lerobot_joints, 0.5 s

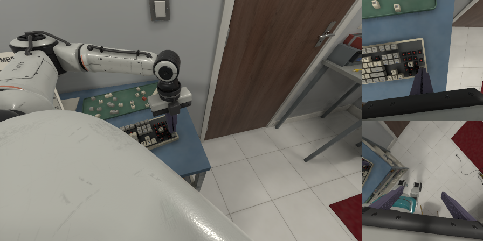R joints 160 40 -116 100 -36 106 -125, 314 -200 1265, 0 0 -100, 0 -100 0, 128. L joints 83 71 -89 124 84 -86 118, 364 304 899, 0 0 -100, 91 -42 0, 2. Torso joints 371. Base. Head 41 49. Camera 129 52 1337, 50 44 -75, 66 -75 0
{"right_j1.pos": 160.5, "right_j2.pos": 40.0, "right_j3.pos": -115.9, "right_j4.pos": 99.7, "right_j5.pos": -36.0, "right_j6.pos": 105.7, "right_j7.pos": -125.0, "right_grip.pos": 100, "left_j1.pos": 82.5, "left_j2.pos": 71.5, "left_j3.pos": -89.3, "left_j4.pos": 124.1, "left_j5.pos": 84.2, "left_j6.pos": -86.2, "left_j7.pos": 117.8, "left_grip.pos": 2, "t1.pos": 370.7, "forward.pos": 0.0, "left.pos": 0.0, "turn_left.pos": 0.0, "pan.pos": 41.2, "tilt.pos": 48.7}

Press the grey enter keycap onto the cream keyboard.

{"right_j1.pos": 160.2, "right_j2.pos": 39.7, "right_j3.pos": -115.9, "right_j4.pos": 99.4, "right_j5.pos": -36.0, "right_j6.pos": 105.7, "right_j7.pos": -125.2, "right_grip.pos": 100, "left_j1.pos": 81.1, "left_j2.pos": 71.1, "left_j3.pos": -90.0, "left_j4.pos": 123.4, "left_j5.pos": 82.7, "left_j6.pos": -84.7, "left_j7.pos": 117.6, "left_grip.pos": 5, "t1.pos": 370.5, "forward.pos": -0.2, "left.pos": 0.0, "turn_left.pos": 0.0, "pan.pos": 41.2, "tilt.pos": 48.7}
